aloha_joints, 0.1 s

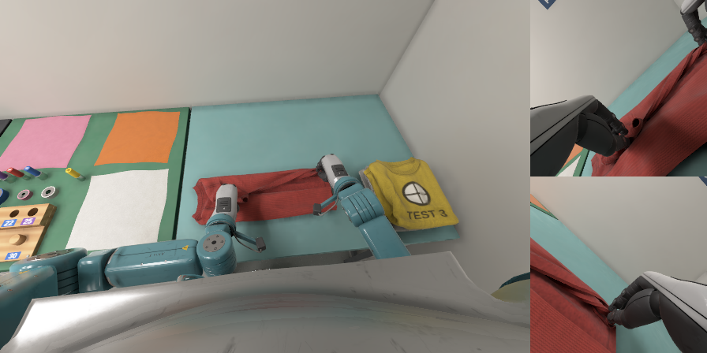R joints -12 15 -12 119 -15 -41 29, 439 -219 30, 42 0 -91, 91 -1 42, 0, tips 16 40 125, 22 54 127, 4 48 125. L joints 32 28 -89 119 -34 -90 88, 372 62 34, 41 0 -91, -91 0 -41, 0, tips 15 -38 125, 22 -51 126, 4 -49 124. Torso joints 339. Base. Head -6 60. Camera 124 -7 578, 50 -5 -87, -10 -99 0
[0.559, 0.485, -1.548, 2.075, -0.602, -1.575, 1.538, 0.00, 0.015, -0.038, 0.125, 0.022, -0.051, 0.126, 0.004, -0.049, 0.124, -0.204, 0.269, -0.213, 2.079, -0.254, -0.708, 0.508, 0.00, 0.016, 0.040, 0.125, 0.022, 0.054, 0.127, 0.004, 0.048, 0.125, 0.339, 0.000, 0.000, 0.000, -0.103, 1.046]

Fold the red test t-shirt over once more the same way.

[0.558, 0.488, -1.552, 2.067, -0.622, -1.568, 1.549, 0.00, 0.017, -0.054, 0.118, 0.021, -0.046, 0.123, 0.004, -0.053, 0.123, -0.205, 0.273, -0.211, 2.083, -0.250, -0.710, 0.508, 0.00, 0.017, 0.057, 0.117, 0.020, 0.046, 0.123, 0.004, 0.052, 0.124, 0.339, 0.000, 0.000, 0.000, -0.103, 1.046]
